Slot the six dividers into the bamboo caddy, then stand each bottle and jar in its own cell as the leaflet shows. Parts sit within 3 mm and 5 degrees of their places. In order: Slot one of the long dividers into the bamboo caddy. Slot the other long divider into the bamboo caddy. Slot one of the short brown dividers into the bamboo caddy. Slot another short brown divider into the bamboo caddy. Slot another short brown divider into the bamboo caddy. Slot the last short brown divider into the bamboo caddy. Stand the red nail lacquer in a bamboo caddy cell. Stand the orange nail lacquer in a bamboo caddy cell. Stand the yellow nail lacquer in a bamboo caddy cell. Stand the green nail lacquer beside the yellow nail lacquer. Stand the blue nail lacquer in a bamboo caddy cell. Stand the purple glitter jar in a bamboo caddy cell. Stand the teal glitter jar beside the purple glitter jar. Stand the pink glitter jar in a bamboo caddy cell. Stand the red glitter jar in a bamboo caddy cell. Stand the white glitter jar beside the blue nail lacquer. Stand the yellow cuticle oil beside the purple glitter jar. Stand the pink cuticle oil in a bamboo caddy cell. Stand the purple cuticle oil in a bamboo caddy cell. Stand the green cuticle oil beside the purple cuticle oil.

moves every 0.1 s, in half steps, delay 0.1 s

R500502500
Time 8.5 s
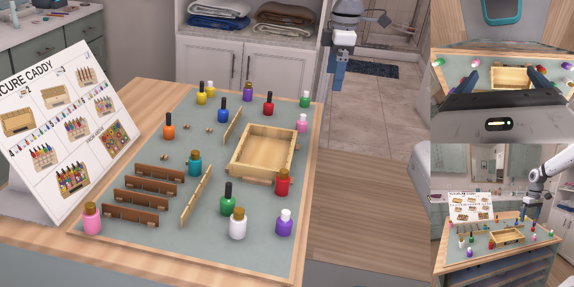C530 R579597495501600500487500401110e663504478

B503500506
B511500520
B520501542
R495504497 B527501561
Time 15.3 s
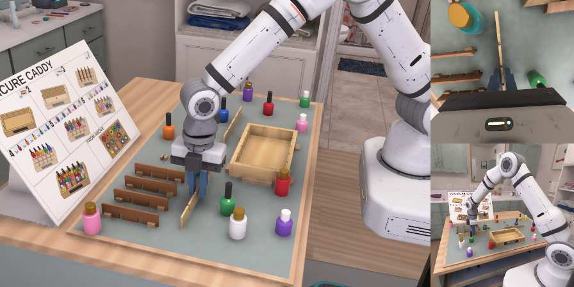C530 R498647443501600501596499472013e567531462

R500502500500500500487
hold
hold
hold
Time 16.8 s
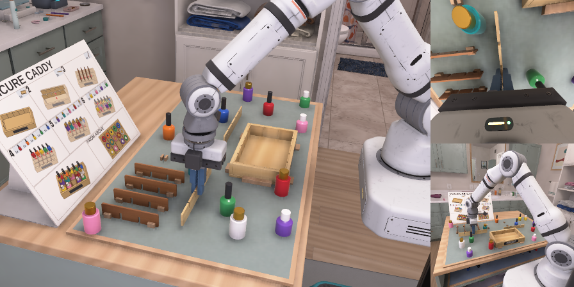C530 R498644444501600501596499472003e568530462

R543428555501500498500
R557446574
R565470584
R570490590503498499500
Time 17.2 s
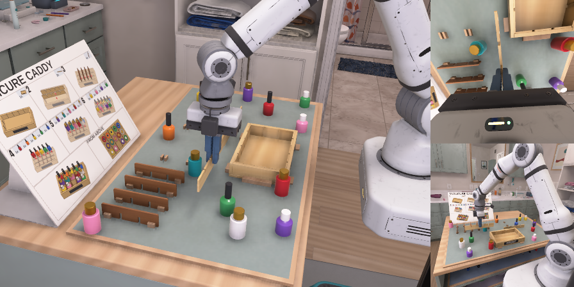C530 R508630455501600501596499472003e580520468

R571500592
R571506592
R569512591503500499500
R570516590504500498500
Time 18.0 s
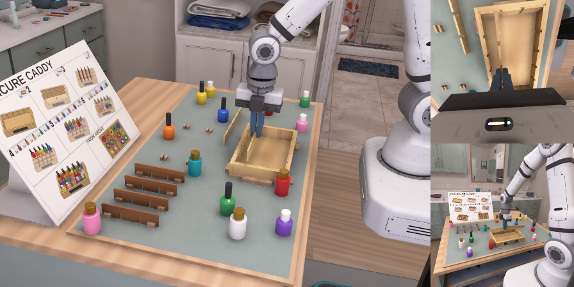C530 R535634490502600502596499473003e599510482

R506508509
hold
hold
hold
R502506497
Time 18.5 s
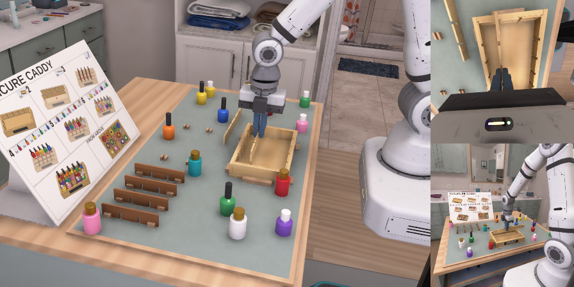C530 R536635492502600504596499473003e599510483

R503510495
R503514495
R501514498
R501514498
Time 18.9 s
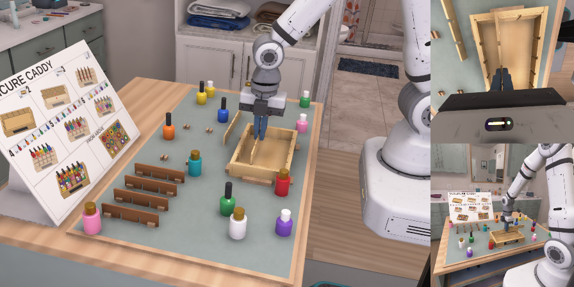C530 R537637491502600504596499473003e598510483

R499514497
R498514499498500499500
R500514500496500499500
R502514501494500501500
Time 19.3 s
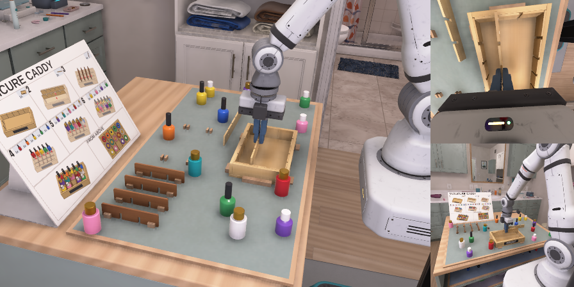C530 R537639491502600503596499473003e596511483

R502512501496500502500
R500512500
R500514500
R500514500
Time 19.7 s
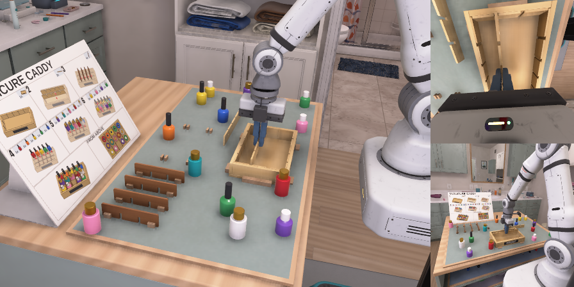C530 R537641491501600500596499473003e595511484

R500512500
R500512500
R500512500
R500512500
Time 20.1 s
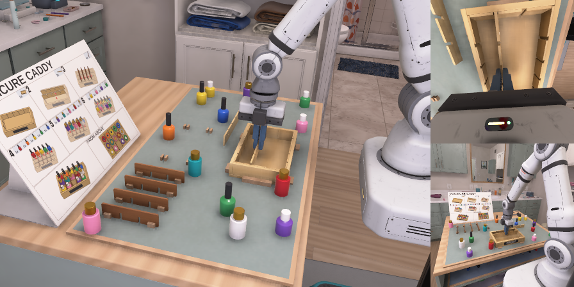C530 R537644491501600500596499473003e593512484

R500512500
R500512500
R500510500
hold
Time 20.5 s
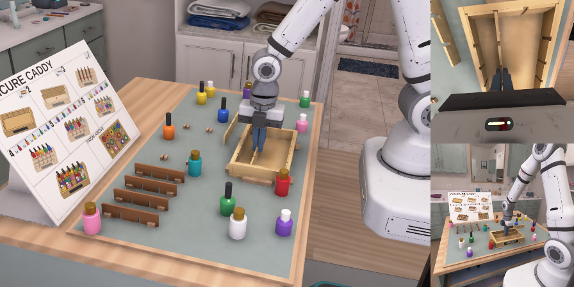C530 R537645491501600500596499473003e591513484

hold
R500502500
hold
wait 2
R500504500500500500513
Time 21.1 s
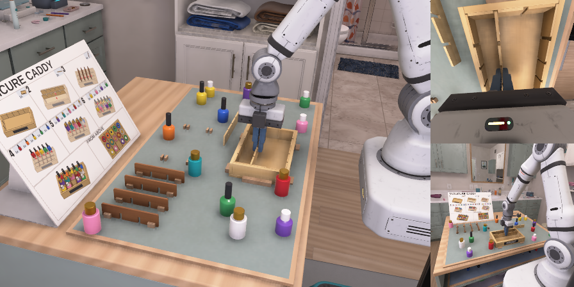C530 R537645491501600500596499473003e591513484

hold
R500506500
R500506500
hold
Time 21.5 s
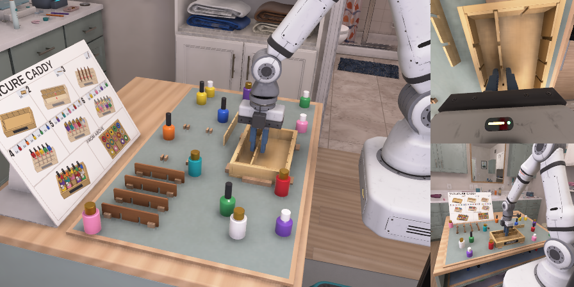C530 R537646491501600500596499473016e591513484

hold
hold
R502472501
R499442504
R495418518
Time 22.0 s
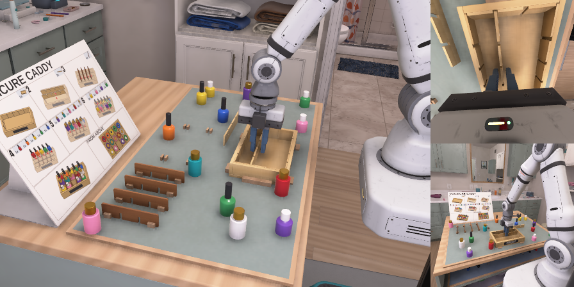C530 R537644491501600500596499473016e592513484

R486416539500500500508
R473438566
R466468588
R461498599498502499500
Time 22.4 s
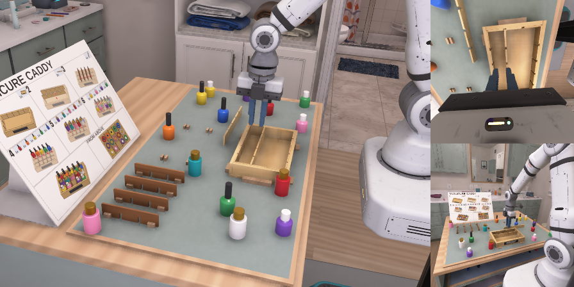C530 R534628499501600500596499473018e602509485

R462518602
R462532597
R464540591503502499500
R474548569
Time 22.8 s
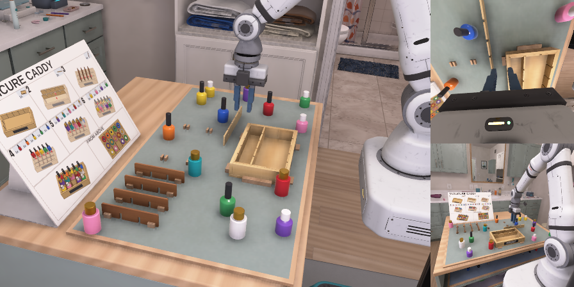C530 R526630519501600499596498472024e593513494

R484550542
R493534517
R497514505
R500504500
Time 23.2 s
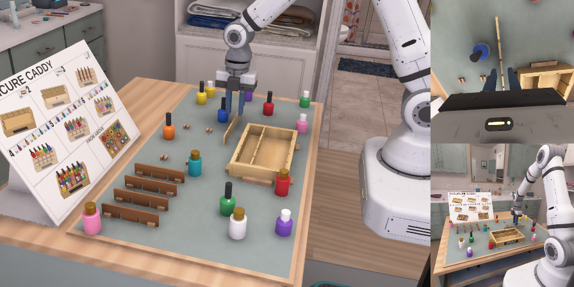C530 R522638529502600499596498472024e585519501

hold
hold
hold
R500518500
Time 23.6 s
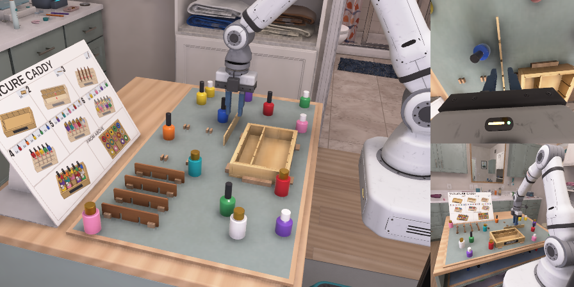C530 R522638529502600500596498472024e585519501

R500534500
R500542500
R500538500499500502488
R501528498
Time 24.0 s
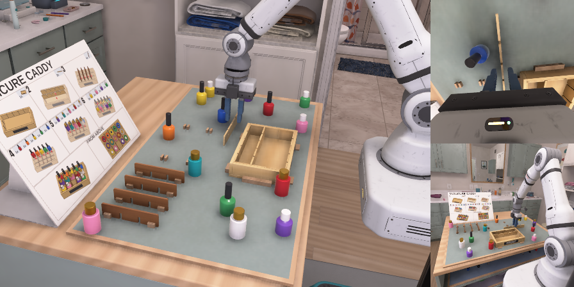C530 R522644529502600500596498472024e582521502

R500518500
R500510500
R500506500
hold
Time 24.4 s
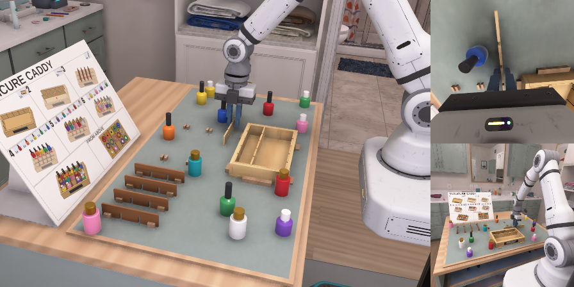C530 R522648529501600499596499472012e580522503

R500502500500500500488
hold
hold
hold
hold
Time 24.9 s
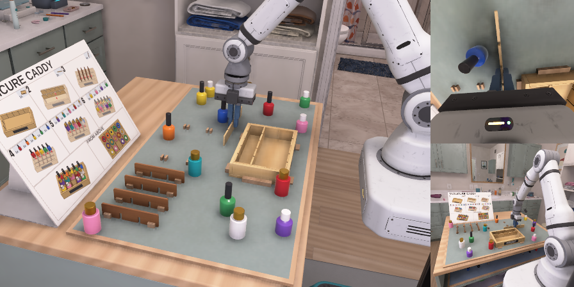C530 R522648529501600499596499472004e580522503

hold
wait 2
R502472497
R506440492503500499500
R519420472
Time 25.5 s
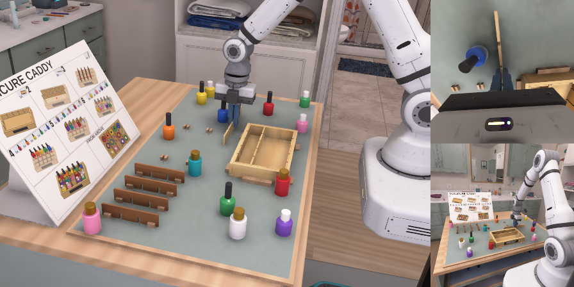C530 R522646529501600499596499472003e581521503

R534424448
R546446427501498498500
R556472412
R557496406501498498500
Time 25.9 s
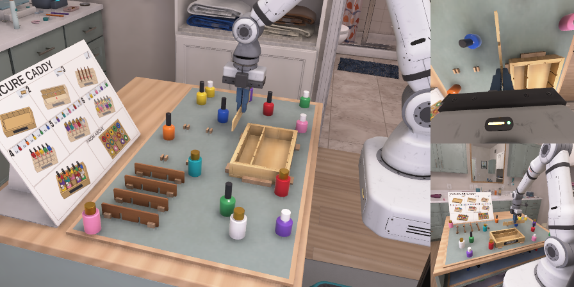C530 R528631520501600501596499472003e594513494

R558508404
R558516404
R556520408500498500500
R546526427
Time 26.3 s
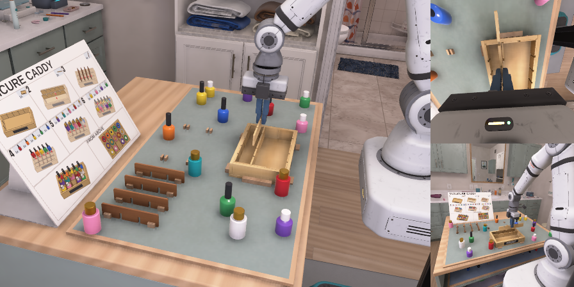C530 R540631500502600503596499473003e605508485

R530528451
R514520476
R504510491501500498500
hold
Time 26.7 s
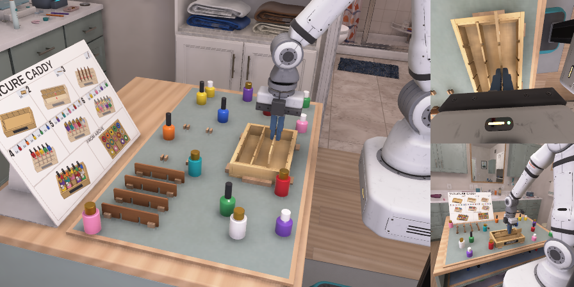C530 R547635489501600503596499474003e607507482

R500502500500500500500
hold
hold
hold
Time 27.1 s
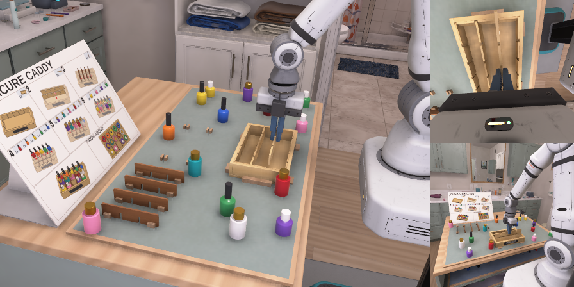C530 R547635489502600503596499474003e607507482

R500508500
R498512499
R497514498
R497514498499500502500
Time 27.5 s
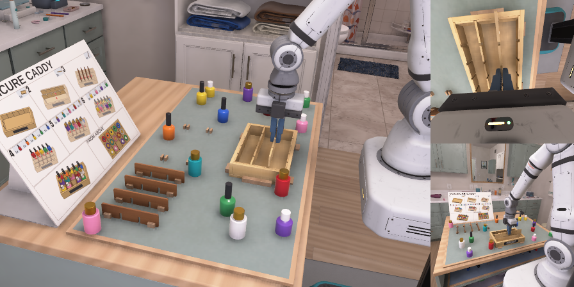C530 R547636488502600503596499474003e606508482

R499514497
R501512498
R500512500498500499500
R499514502496500499500
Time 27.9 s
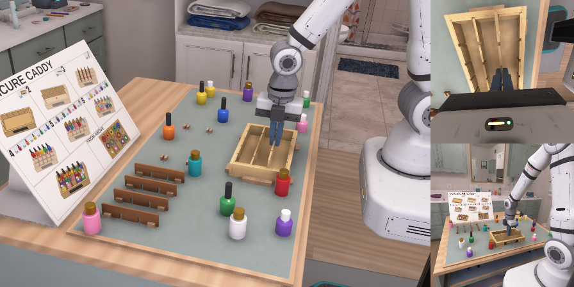C530 R547639488501600503596499474003e604508482

R499514502
R502512501496500502500
R502512501
R500512500
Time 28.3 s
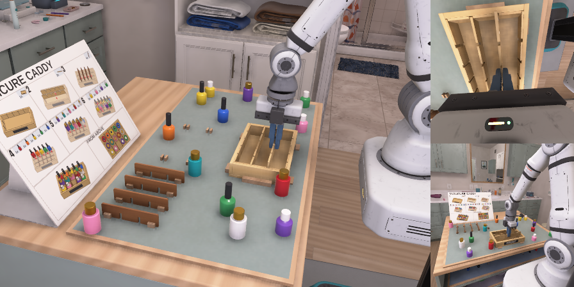C530 R547641488501600500596499474003e602509483

R498514499
R500514500
R500512500
R500512500
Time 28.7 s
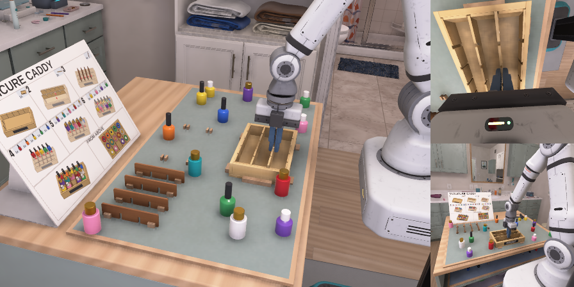C530 R547643488501600500596499474003e600509483

R500512500
R500512500
R500510500
R500508500
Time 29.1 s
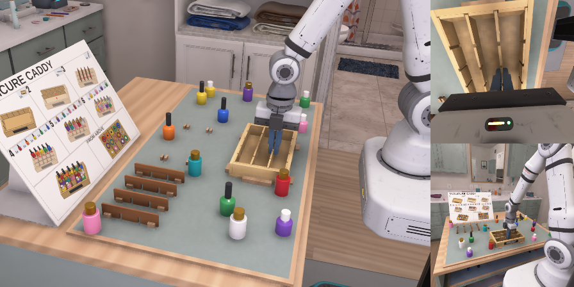C530 R547645488501600500596499474003e598510483

R500506500
hold
hold
R500502500
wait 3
R500504500500500500513
R500506500
hold
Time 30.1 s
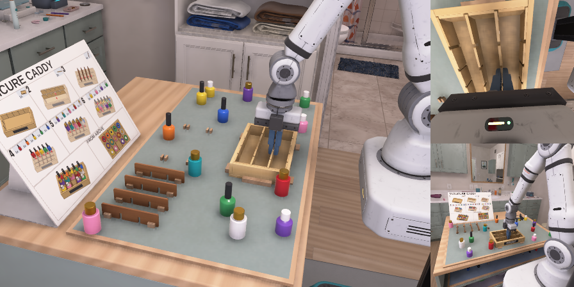C530 R547645488501600500596499474005e598510483

hold
hold
hold
R500472500
R500440500500502500500
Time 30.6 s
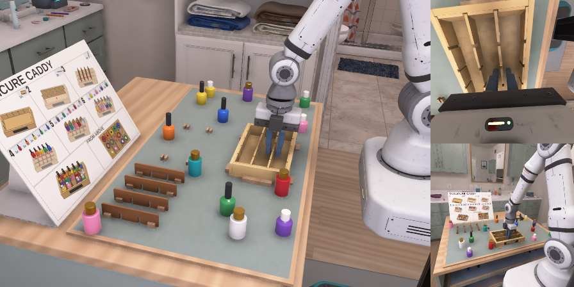C530 R547646488501600500596499474016e597510483

R494416494500510500500
R483414486500518500508
R462428470500528500500
R445448456498536499500
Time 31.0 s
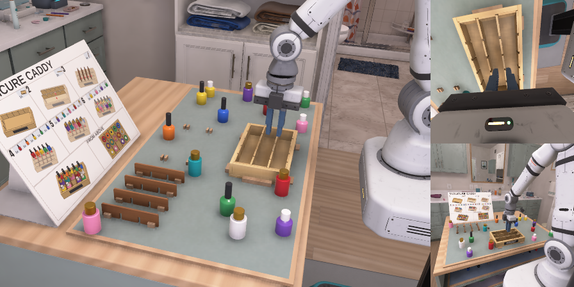C530 R544628486500600500594500465018e610507482

R433470446498538499500
R426488441500538500500
R424502440500538500500
R424508440500540500500
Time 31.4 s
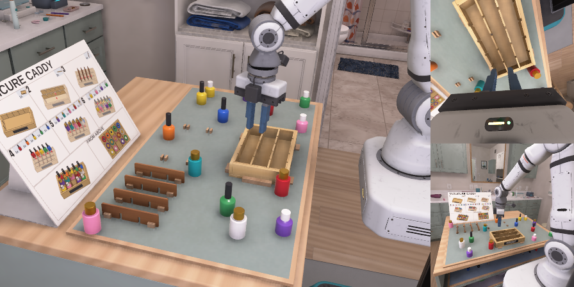C530 R530622475501600500581500441024e605508479

R424514440500540500500
R424516440500538500500
R426516441499538502500
R426516441499538502500
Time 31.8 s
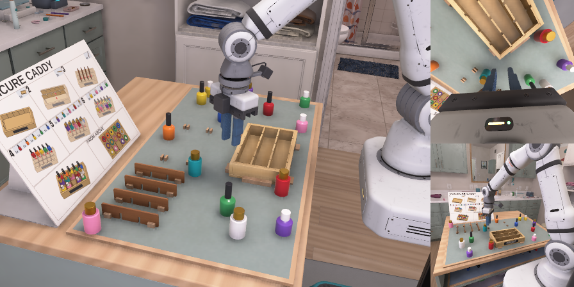C530 R514625463501600501561500421024e591513474

R427518440499538502500
R424518440500538500500
R424518440500538500500
R426516441499538502500
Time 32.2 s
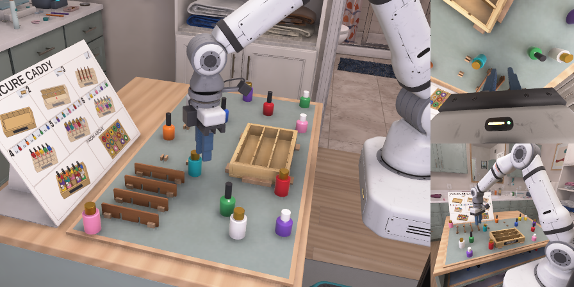C530 R499628451501600501537500407024e578521468

R426516441499540502500
R426516441499540502500
R424520440499538502500
R426520441499538502500
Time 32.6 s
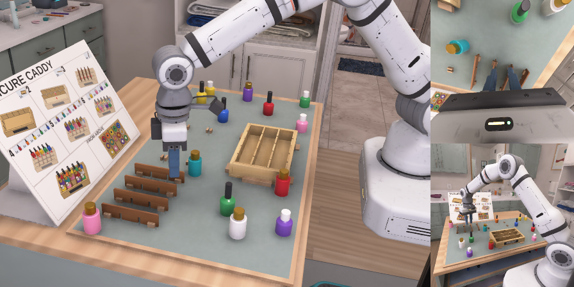C530 R483631439501600501509501400024e566532461

R426522441500538500500
R429524444500538500500
R438530452499532502500
R453530462499526502500
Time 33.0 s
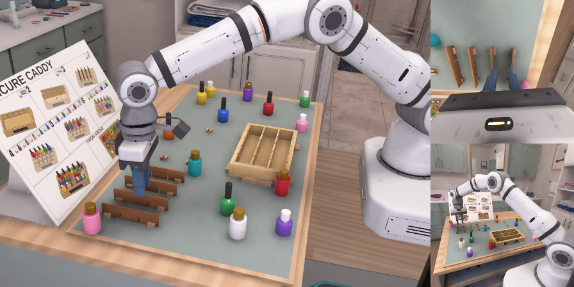C530 R468636427502600501482501402024e553549454

R474522481
R490510493
R500502500499500502500
hold
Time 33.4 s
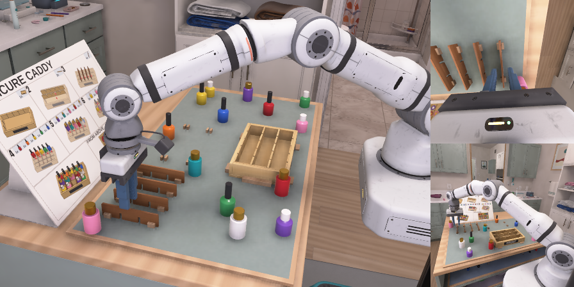C530 R463639423501600501474501403024e548559451

hold
R502516501
R502530501499502502500
R502540501
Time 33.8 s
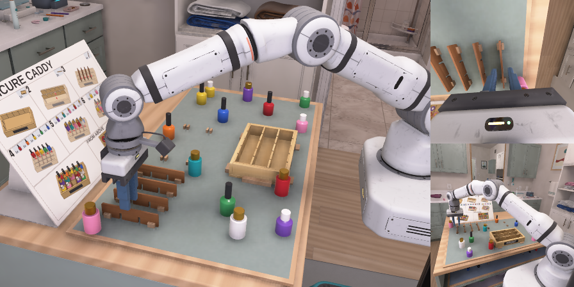C530 R463641423501600500474501404024e548558451

R500536500500500500488
R502528501
R500518500
hold
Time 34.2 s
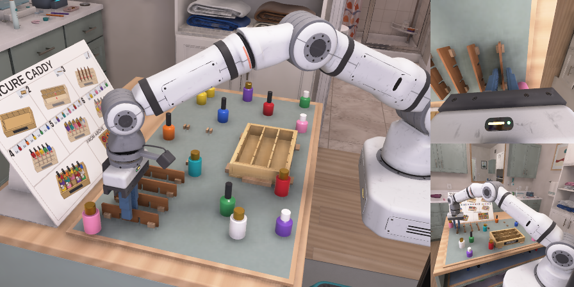C530 R463647424501600500473500404013e547560451

hold
R500502500500500500488
hold
hold
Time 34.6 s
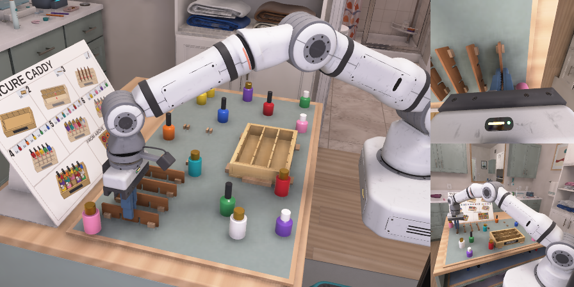C530 R463648424501600500473500404004e547561451

hold
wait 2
R503474502
R510444507498500499500
R530424520
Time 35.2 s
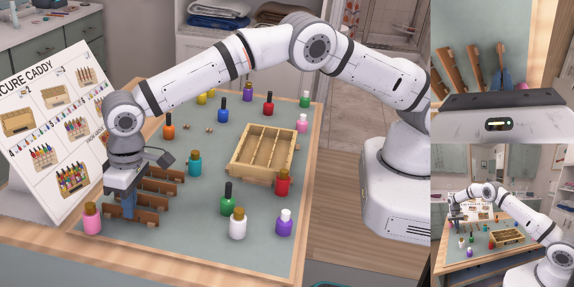C530 R464646424501600500473501404003e548560451

R552426534
R569440548499500497500
R581458556
R587478560
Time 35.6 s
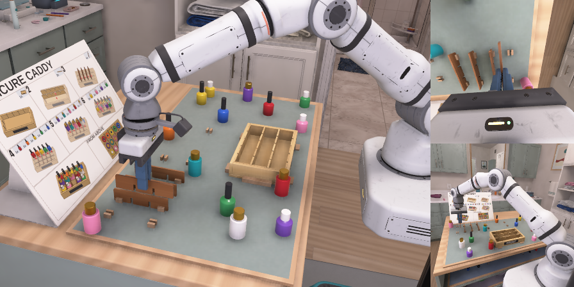C530 R473631430501600499473499404003e557544456

R589490561
R591496562499500497500
R590500564501500496500
R590502564
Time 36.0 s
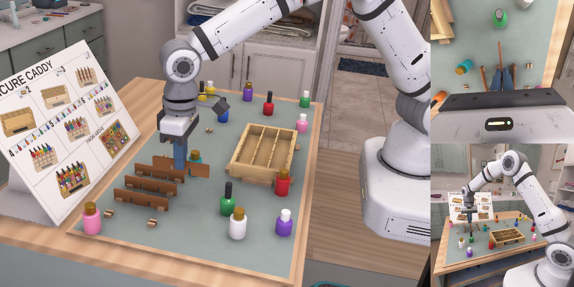C530 R491628442502600499473499404003e570527463

R589504561
R591502562
R591502562499500497500
R590506564
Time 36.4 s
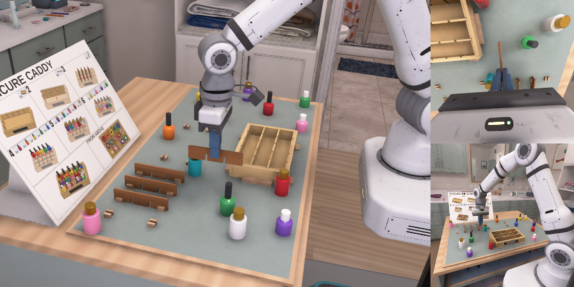C530 R510628455503600499473500404003e584517470

R588510563
R587516560499500497500
R582522557
R562532544
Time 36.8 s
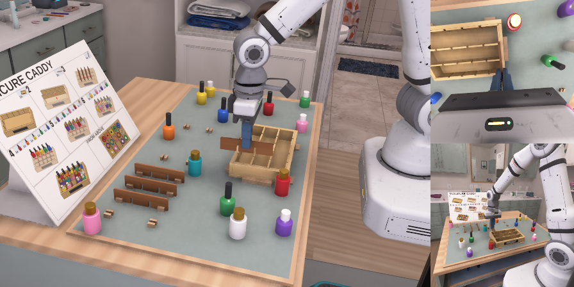C530 R528629468504600498473499404003e596511476

R539536528502500497500
R518526512
R505512503
hold
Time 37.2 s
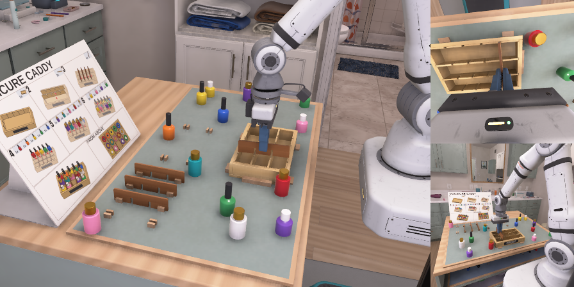C530 R538635475506600498473500404003e599510478

hold
R500504500
R500508500
R499510502
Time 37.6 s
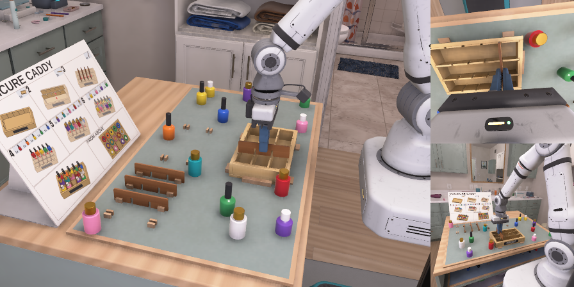C530 R538635475506600498473500404003e598510478

R497512501
R497512501
R500512500
R500510500
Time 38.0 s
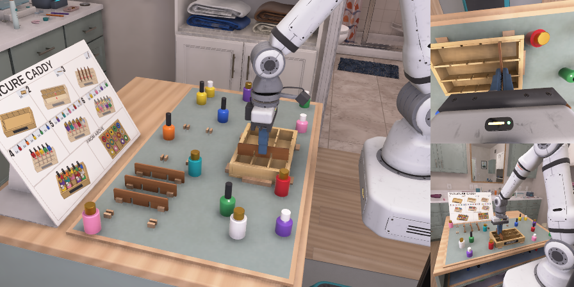C530 R537637475506600498473500404003e597511478

R499510502
R499510502502500501500
R500512500502500504500
R503514499503500507500
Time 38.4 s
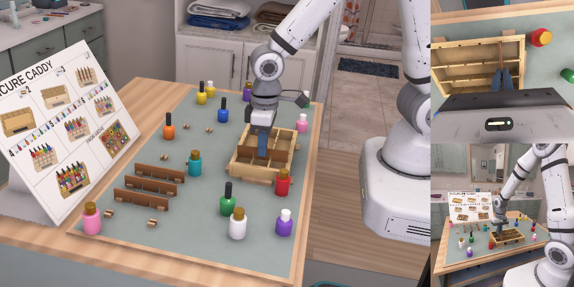C530 R537639475506600498473500404003e595511478

R503514499503500507500
R500512500501500506500
R500512500
R500514500
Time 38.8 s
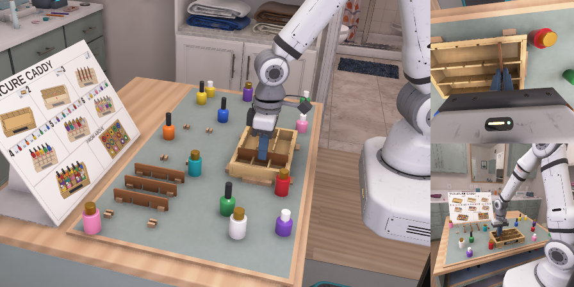C530 R538641475502600500473501404003e595511478

R500514500
R500512500
R502512501
R500512500
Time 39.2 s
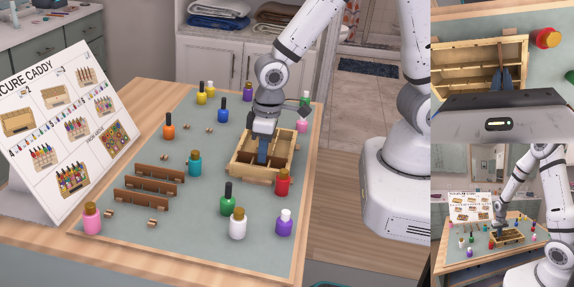C530 R537643475501600500473500404003e594512478

R500512500
R500512500
R500510500
R500508500500500500500
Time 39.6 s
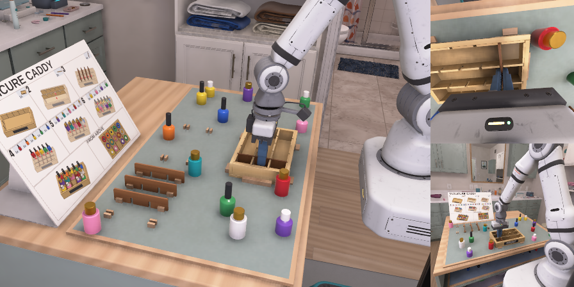C530 R538645475501600500473500404003e592512477

hold
hold
R500502500
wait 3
R500504500500500500513
